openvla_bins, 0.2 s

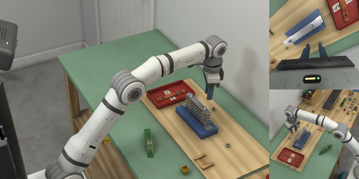R 297 18 1646, 1 79 61, -2 -61 79, 31. Base. Camera 1154, -1 -79 -62

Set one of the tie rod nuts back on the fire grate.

142 138 152 127 59 75 71 128 128 128
